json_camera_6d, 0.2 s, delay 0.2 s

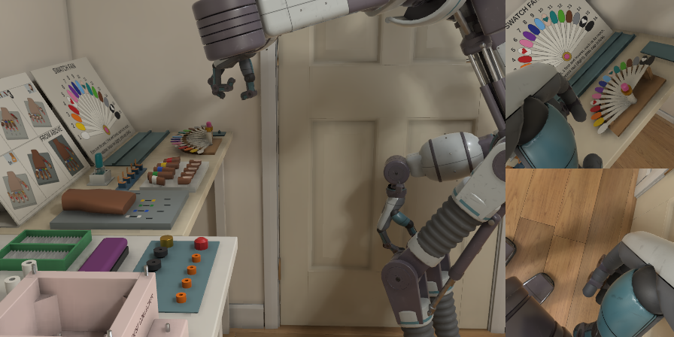R 499 250 1807, 60 80 -2, -71 54 46, 37, tips 21 29 153, 30 87 155, 6 87 154. L -56 -194 1571, 2 96 28, 90 10 -41, 30, tips 24 -23 134, 24 -93 136, 9 -54 93. Base. Camera 1204, -2 -96 -28
{"right": {"position": [0.499, 0.250, 1.807], "rotation": [-0.380, 0.256, -0.889, -0.705, 0.541, 0.458], "gripper": 0.037, "thumb": [0.021, 0.029, 0.153], "index": [0.030, 0.087, 0.155], "middle": [0.006, 0.087, 0.154]}, "left": {"position": [-0.056, -0.194, 1.571], "rotation": [0.427, -0.258, 0.867, 0.904, 0.103, -0.414], "gripper": 0.030, "thumb": [0.024, -0.023, 0.134], "index": [0.024, -0.093, 0.136], "middle": [0.009, -0.054, 0.093]}, "base": [0.000, 0.000, 0.000]}

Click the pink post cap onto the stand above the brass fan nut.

{"done": true}
